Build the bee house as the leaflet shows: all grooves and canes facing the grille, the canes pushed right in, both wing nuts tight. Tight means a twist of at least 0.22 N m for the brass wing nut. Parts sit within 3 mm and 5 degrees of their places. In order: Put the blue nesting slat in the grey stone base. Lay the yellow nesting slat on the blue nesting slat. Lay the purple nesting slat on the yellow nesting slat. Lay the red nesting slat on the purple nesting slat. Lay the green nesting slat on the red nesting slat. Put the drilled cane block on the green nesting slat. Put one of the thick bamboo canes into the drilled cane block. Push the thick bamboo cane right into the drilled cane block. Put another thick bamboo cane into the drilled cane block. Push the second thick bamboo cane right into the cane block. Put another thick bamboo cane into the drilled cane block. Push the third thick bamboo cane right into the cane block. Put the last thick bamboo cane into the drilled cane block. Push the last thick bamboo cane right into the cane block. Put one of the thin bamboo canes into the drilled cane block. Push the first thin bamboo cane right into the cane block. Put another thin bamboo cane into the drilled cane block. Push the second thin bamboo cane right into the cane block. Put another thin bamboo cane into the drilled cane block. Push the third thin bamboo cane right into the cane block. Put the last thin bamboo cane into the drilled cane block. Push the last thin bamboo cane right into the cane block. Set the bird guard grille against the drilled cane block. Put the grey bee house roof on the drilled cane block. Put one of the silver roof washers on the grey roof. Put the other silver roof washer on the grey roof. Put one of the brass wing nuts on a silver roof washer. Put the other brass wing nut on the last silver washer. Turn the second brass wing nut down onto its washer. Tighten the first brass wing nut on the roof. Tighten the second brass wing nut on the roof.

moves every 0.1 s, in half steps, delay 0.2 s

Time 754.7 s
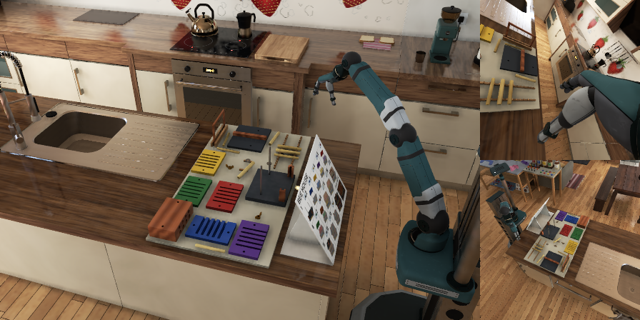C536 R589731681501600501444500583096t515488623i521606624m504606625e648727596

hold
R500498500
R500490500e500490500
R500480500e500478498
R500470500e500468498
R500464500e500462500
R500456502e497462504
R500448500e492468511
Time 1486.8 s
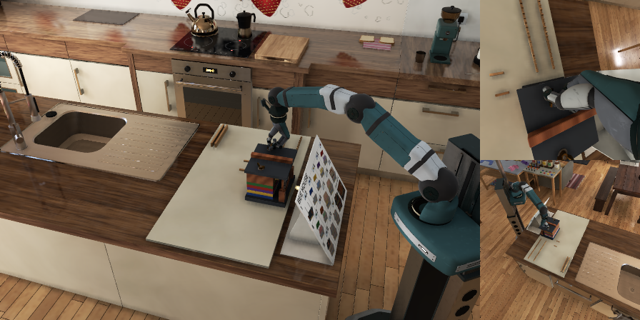C536 R527757624448582477580557521000t553554612i521549621m506535576e596679566

R500500500i500497499
Rt499501500
hold
R500498498500498500500
R500496498500492500500
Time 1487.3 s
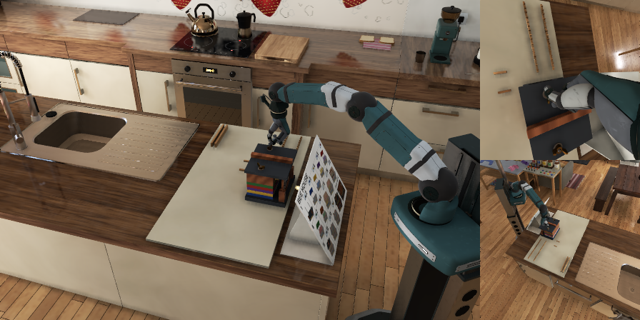C536 R527753624448582476579557523000t552557611i521545619m506535576e596677566

R499494496500482502500
R499496494500472502500
R499496492498462502500
R499496490497452504500
R499496490499446504500
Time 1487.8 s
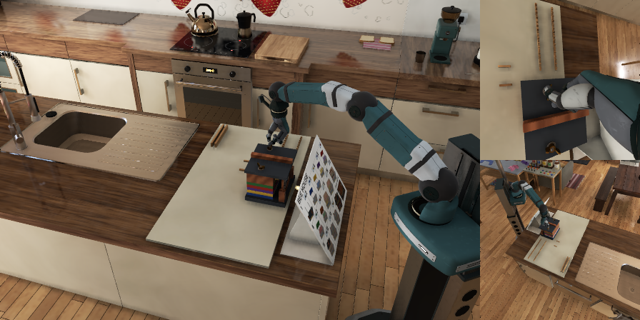C536 R527752622452581467573558536000t551557611i521545619m506535576e596677565

R500494488499444504500
R498494486497444504500
R498494486497444504500
R498496488499446504500
R496494487499446504500
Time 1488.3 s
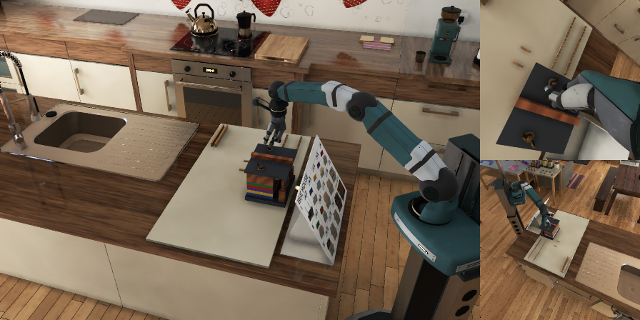C536 R527751619469579447548561563000t551557611i521545619m506535576e596677565

R496494485498444502500
R496496485498444502500
R496496485499446504500
R498496484499446504500
R498496484500444502500
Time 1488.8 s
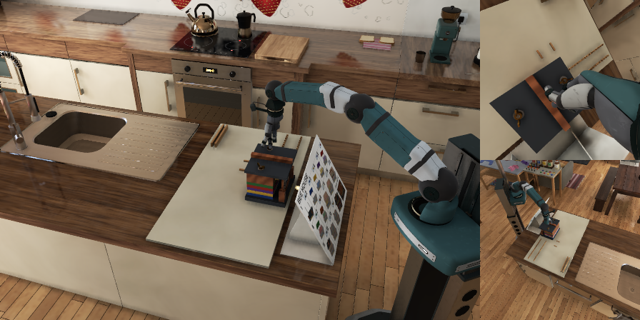C536 R527750615498578437509563577000t551557611i521545619m506535576e595679565

R496496483500444502500
R496496483500446502500
R496494483500446502500
R496496483500444502500
R494498483500444502500
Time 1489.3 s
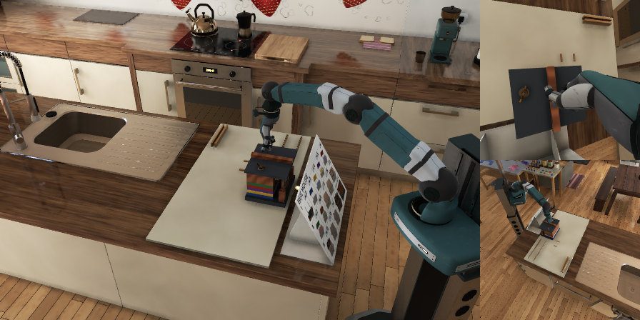C536 R528748610530578445465563570000t551557611i521545619m506535576e593679563

R492498483500446502500
R494498483500446502500
R494498483500444502500
R492498483500444502500
R492500485500446500500
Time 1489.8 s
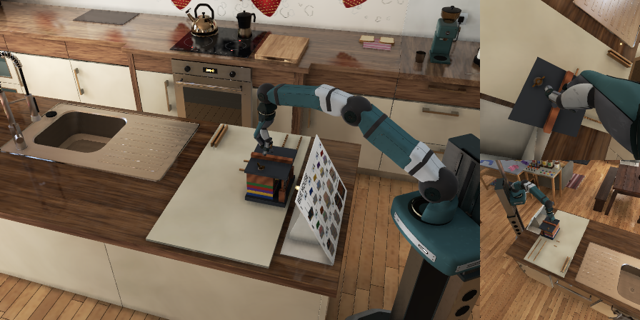C536 R527748606552579467434562542000t551557611i521545619m506535576e591678561

R494500485500446500500
R494502485500444502500
R492502483500444502500
R492502485500446500500
R490502487500446500500
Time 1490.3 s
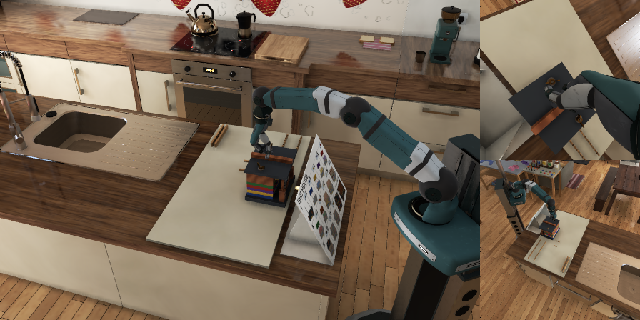C536 R525748603561579497421561503000t551557611i521545619m506535576e589678557

R490502487500444502500
R492502487502444502500
R492504487502444502500
R492504487500444500500
R490504487500446500500
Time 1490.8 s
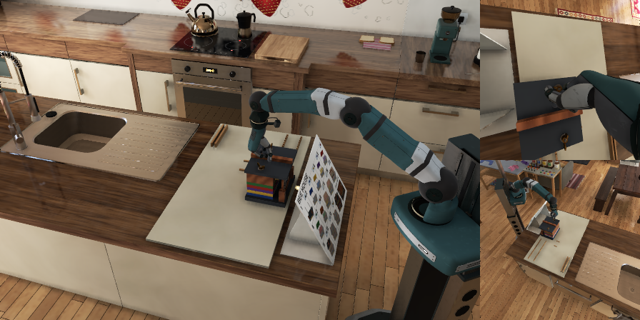C536 R523748601555580525427560468000t551557611i521545619m506535576e588676554

R491506489500446500500
R491506489502444500500
R491506489502444502500
R491506491502446500500
R491504491502446500500
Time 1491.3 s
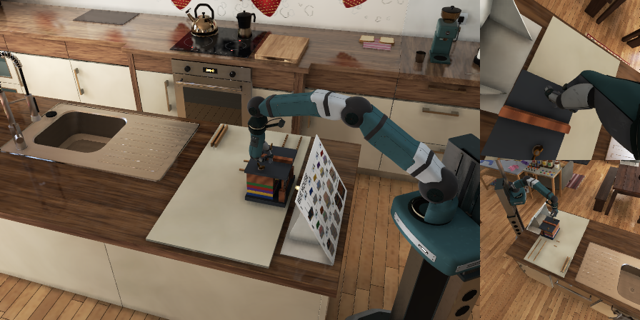C536 R519750598532580551456560433000t551557611i521545619m506535576e588673550

R491504491502444500500
R491506491502444500500
R493506491502446500500
R493504493502446500500
R493504493502444500500
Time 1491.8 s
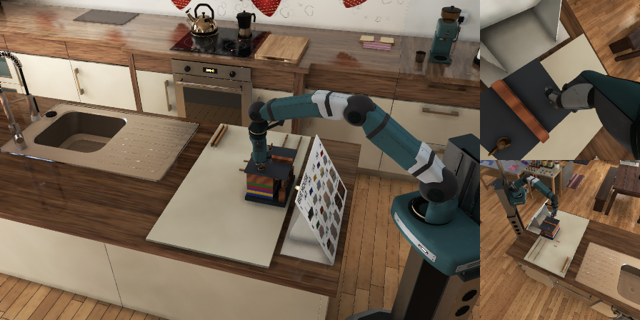C536 R516752597505579561490561421000t551557611i521545619m506535576e588670547

R491506493502444500500
R491506495502448500500
R493506495502452500500
R494504497502462500500
R494502497502476500500
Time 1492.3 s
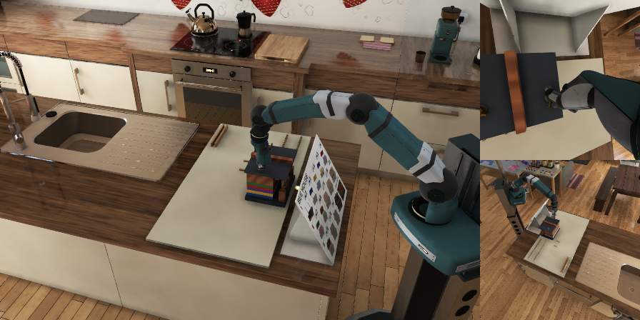C536 R512753595471578556532563429000t551557611i521545619m506535576e590668545

R498500498500488500500
hold
R500500500
R500500500500500500500
hold
R500508500502498502500
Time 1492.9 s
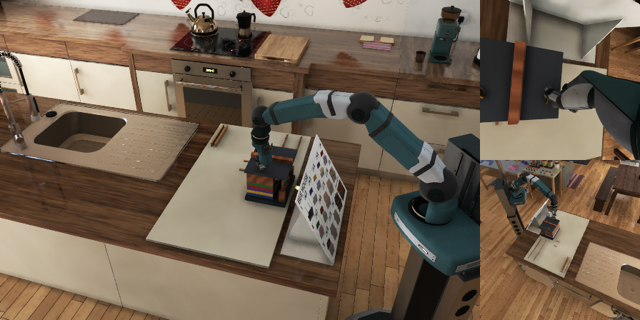C536 R511753594462577551543563436000t551557611i521545619m506535576e590667545

R498518502501498504500
R498524502
R500528502
R500520502500504502500
R498508500500510502500
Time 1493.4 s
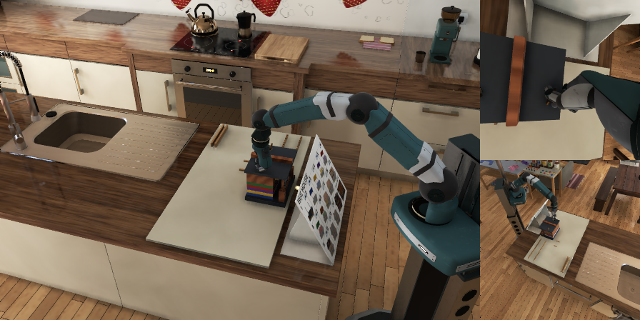C536 R510757594461576551543565437000t551557611i521545619m506535576e590667545

R498500502500518500500
R496500503498526500500
R495500505498534500500
R495500505498536500500
R497498506498538502500
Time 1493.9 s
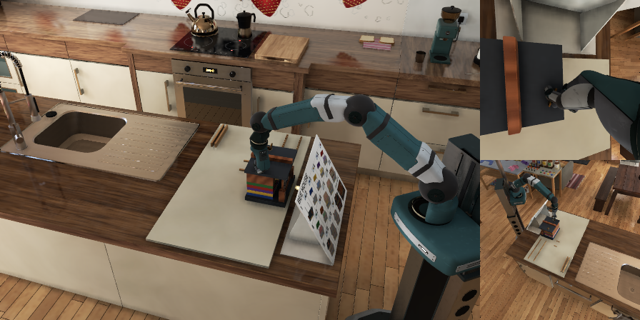C536 R510759595469577556532564430000t551557611i521545619m506535576e588669546

R497500506498538502500t500497501
R497500506498538502500t500493502
R497500508498538502500t501490503
R499500508498536502500t501490502i499501500
R501500508498536502500t501494501
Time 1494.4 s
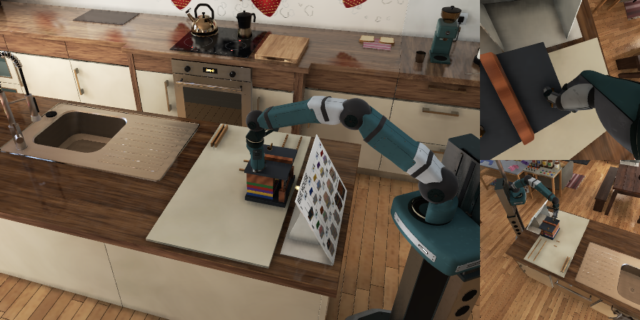C536 R510759597489578562505563422000t552553613i521545619m506535576e586673547

R501500508498538502500t499505498i499500501
R501500508498538502500t499511496
R501500508498536502500t499511497i500499501
R503500510498536502500t498512495i501499500
R501500508500538502500t497511495i501499499
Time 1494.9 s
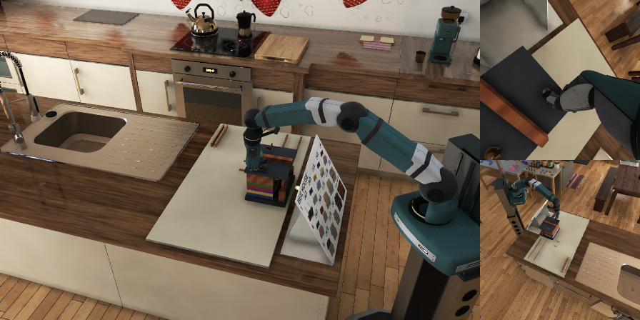C536 R511759598510579561477561424000t552552612i520545620m506535576e584677549

R501502506499538504500t498507497i501500498
R501500506499538504500t499502499i501501499
R501500504499538504500t500498501i501501499
R501500504499536504500t500493502
R503498506499536504500t501491503i499500500
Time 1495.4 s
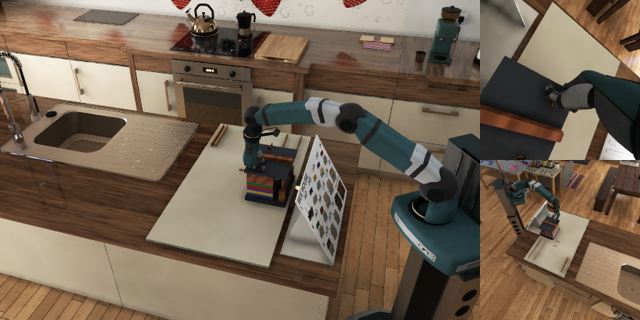C536 R512759600528580553450559437000t552558610i521546619m506535576e584679551

R505498505499536504500t501490503i499498501
R505498505499534504500t501494501i499495500
R506500503499526504500t499505498i499495499
R506500503500516502500t499510497i499496499
R504500503500508502500i499498499
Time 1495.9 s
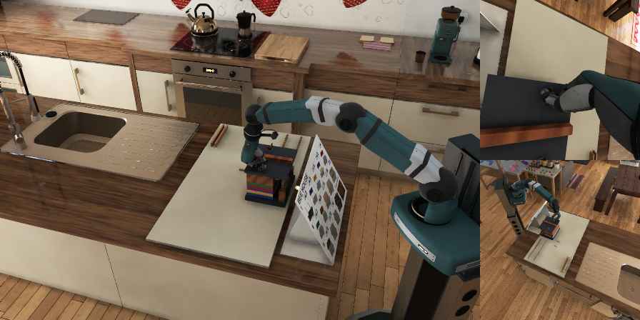C536 R513759601540582541431556455000t553547613i521544620m506535576e585679552

Rt498509496i500500498
Rt498508496i501504500
Rt498507497i502506501
Rt498505498i502505501
R498500500500502500500t499502499i502502501
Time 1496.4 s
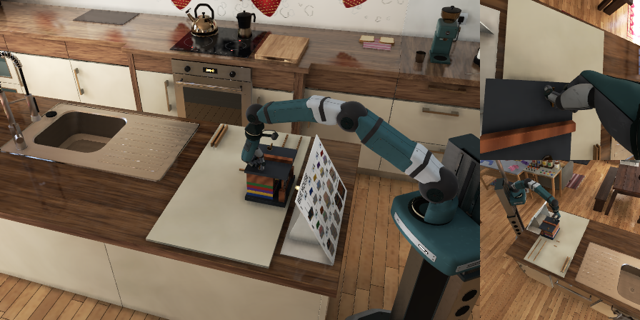C536 R514759601542582538428556459000t552557610i520546619m506535576e585679552

R500500500500506502500t500499500i500498500
R502500500499516504500t500496501i499494499
R504500501499526506500
R506498503501530510500t499505498i498496499
R508496503502532512500t498507497i499496498
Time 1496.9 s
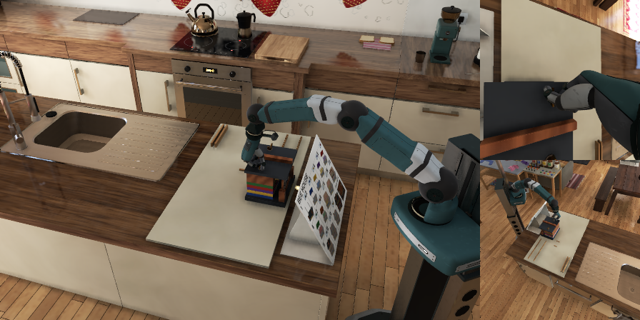C536 R514759601543583535424554465000t553554611i521547620m506535576e586678552

R510496501504532517500t498509496i499496497
R508498501504532519500t498507497
R506498501505530523500t498504498i499498497
R506496499508526527500t499501499i500499499
R506496499510520530500
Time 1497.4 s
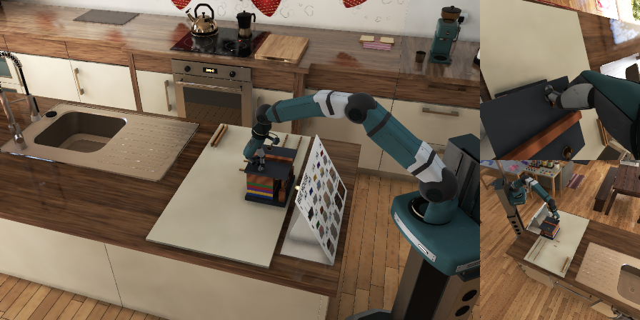C536 R516759602541588525411545488000t552558610i520544619m506535576e591670551

R506498499510518530500
R506498497510518532500
R508498497510516532500
R506500499501516520500t499503500i501502502
R504502501489520505500t499504498i501503503
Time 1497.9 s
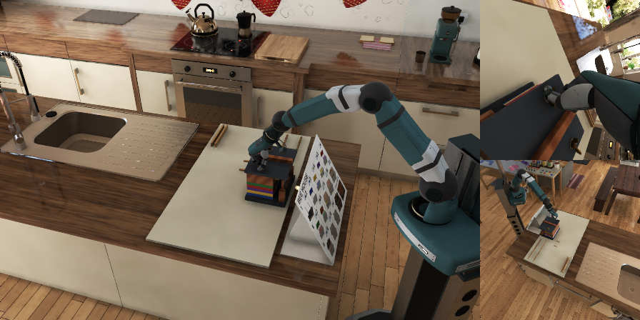C536 R517759601518594527402516511000t552556610i520544618m506535576e599659547

R500504502481518489500t499503499
R497504504479512477500t499500500i501501501
R497502504478508471500t500498500i500498499
R497504504478508471500t500497501i499496497
R497504504478508471500t500497501i498495496
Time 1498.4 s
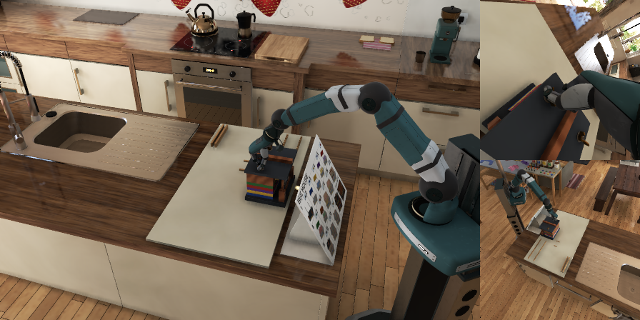C536 R518759601523596515404520522000t553555611i521548621m506535576e599660548

R499502504478510471500
R500502502478512471500t499506498i500499499
R500502502480512471500t498511496i501498500
R502502502481516475500t497512495i501497500
R502502500485524478500i500495499
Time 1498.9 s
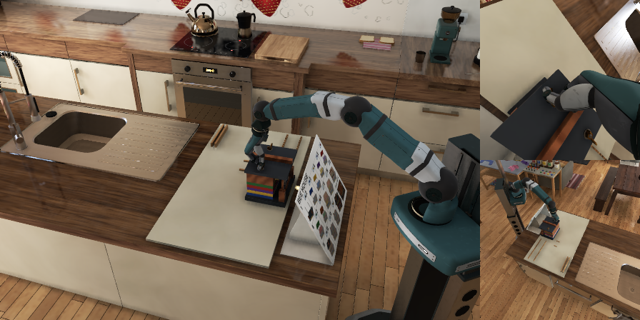C536 R518760601551585490418552523000t553553611i520547620m506535576e589676555

R504502501490530485500t498506497i500494498
R504502501495534491500t499502499i499494497
R506500499499538494500t500498501i499497497
R506500499501538494500
R506500497501538496500
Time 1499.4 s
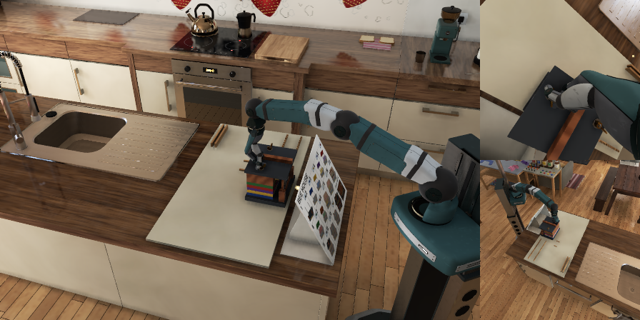C536 R519760600558575469433566535000t553557610i520543620m506535576e583691560

R507498495502538498500
R507498495504538501500t499504499i501502501
R505498495504538501500i501503502
R505498495504538501500t499502499i502503502
R505500495502538500500t500499500
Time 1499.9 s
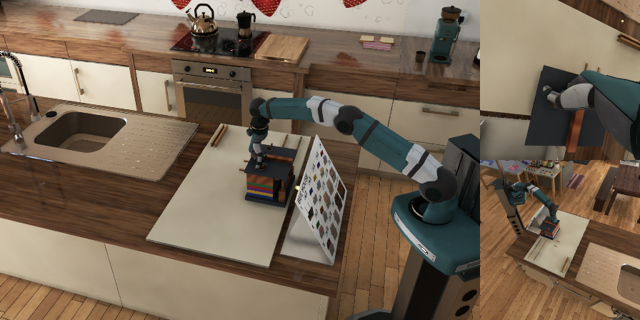C536 R520760599546575453449566555000t554554611i520544619m506535576e585686560

R503500494502538498500t500496501i501501501
R503500492502536498500t500495501i499500500
R501500492502534500500t500496501
R501500490502532500500
R501500492502526500500t497513495i500499499
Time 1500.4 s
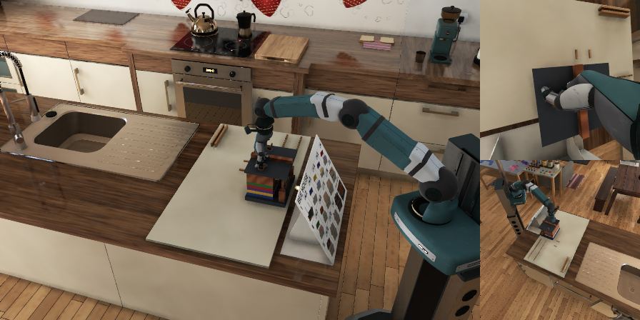C536 R521759597526576441474565572000t555549612i521546620m506535576e588680558

R499500492502516500500t497516494
R497500494500508500500i500497499
hold
R498502502t498506497i499495498
hold
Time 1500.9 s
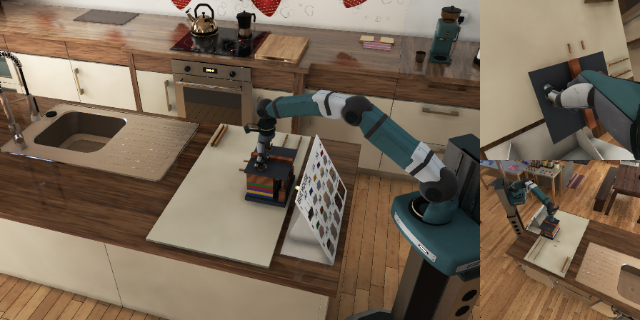C536 R521759596516577438487564576000t554558610i521546620m506535576e590676557

R500500500500500500500
R500500502500496500500
R500500502498490500500
R499500504498480500500t505506494i501501500
R497500506498474500500i501503501
R497498506498478500500t505504495i502504501
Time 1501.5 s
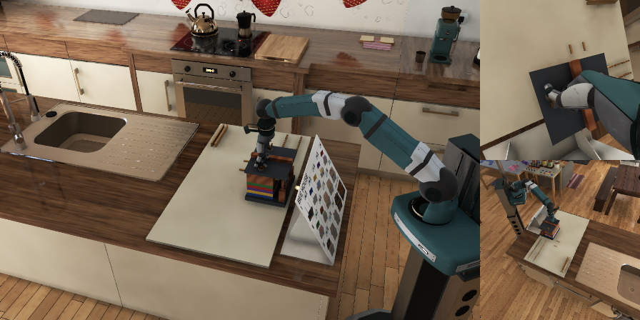C536 R521759596519577439484564575000t554559609i520544619m506535576e590677557

R500494502500486500500t504502497i501501500
R500476500500488502500t500501500i500499500
R500472500500492500500t498500501
hold
R500498500t499500500
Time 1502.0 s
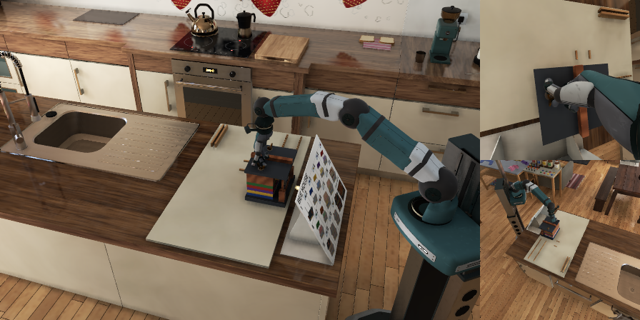C536 R521757597529576442470565570000t561565603i521546620m506535576e589679558

R500500500500500500500
Rt500499500
R500498500
R500490500500498500500
R498480498500494500500
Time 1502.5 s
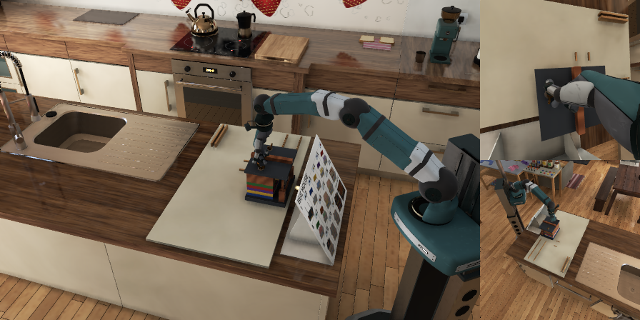C536 R521755597530576442470565570000t558565603i521545620m506535576e589679558

R496478497500478502500
R493482495500462502500
R491484495498452502500
R490484497498446502500
R491484495499444504500
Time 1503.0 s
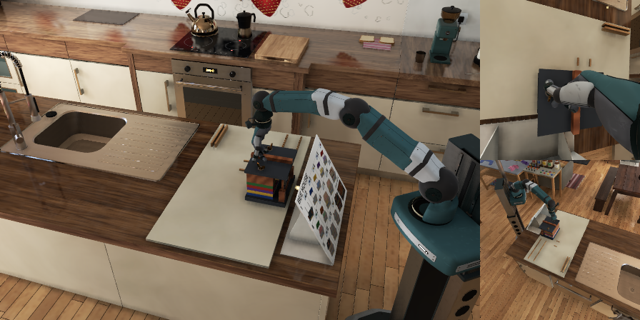C536 R520751597537576448458564564000t558564604i521545620m506535576e588679557

R491488493499444504500
R493490493500446502500
R493492495498446502500
R493494495500444502500
R493496493500444502500
